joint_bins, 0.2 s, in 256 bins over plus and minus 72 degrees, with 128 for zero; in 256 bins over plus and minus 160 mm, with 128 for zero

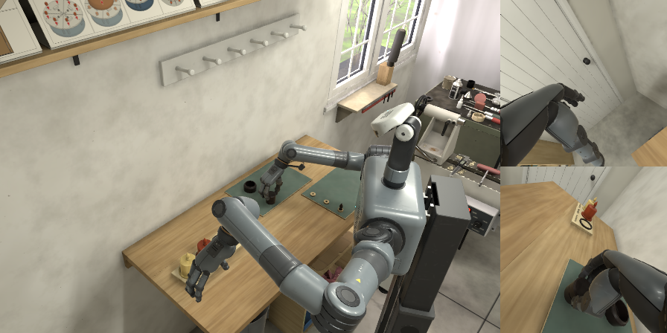R joints -8 51 4 108 75 -69 -44, 468 -388 936, 0 -2 -100, 65 76 -2, 34, tips 18 21 123, 26 72 125, 6 71 124, -14 43 57. L joints 76 96 -59 113 -108 97 -92, 507 339 1231, 0 -1 -100, -56 -83 0, 96, tips 17 13 122, 29 -106 123, 6 -107 125, -18 -107 121. Torso joints 773. Camera 236 1042 2169, 18 -78 -60, -97 -24 2

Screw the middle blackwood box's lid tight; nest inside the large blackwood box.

146 133 119 109 147 105 85 51 127 129 128 128 128 128 128 128 128 128 128 128 128 128 128 128 128 128 128 255 128 128 128 128 128 128 128 128 128 128 128 128 128
